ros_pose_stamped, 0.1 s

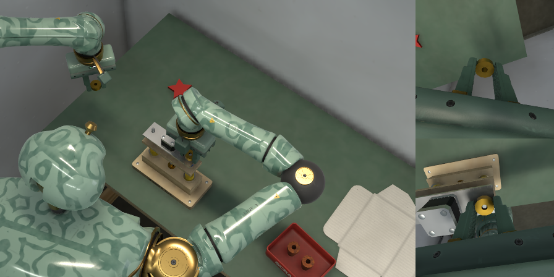R 415 -164 194, -1 0 -100, -28 -96 0, 27. L 506 120 239, 1 0 -100, -57 82 -1, 26. Base. Camera -310 -382 1578, 49 12 -86, 31 -95 4
right_pose: {position: {x: 0.4149, y: -0.1644, z: 0.1943}, orientation: {x: 0.990, y: -0.143, z: -0.003, w: 0.001}}
right_gripper: {position: 0.0268}
left_pose: {position: {x: 0.5057, y: 0.1198, z: 0.2388}, orientation: {x: -0.299, y: 0.954, z: -0.002, w: 0.004}}
left_gripper: {position: 0.0264}
base: {forward: 0.0000, left: 0.0000, turn_left: 0.000}

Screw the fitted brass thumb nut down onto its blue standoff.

right_pose: {position: {x: 0.4167, y: -0.1644, z: 0.1938}, orientation: {x: 0.917, y: -0.398, z: 0.000, w: 0.002}}
right_gripper: {position: 0.0000}
left_pose: {position: {x: 0.5061, y: 0.1197, z: 0.2389}, orientation: {x: -0.299, y: 0.954, z: -0.002, w: 0.003}}
left_gripper: {position: 0.0000}
base: {forward: 0.0000, left: -0.0001, turn_left: 0.000}
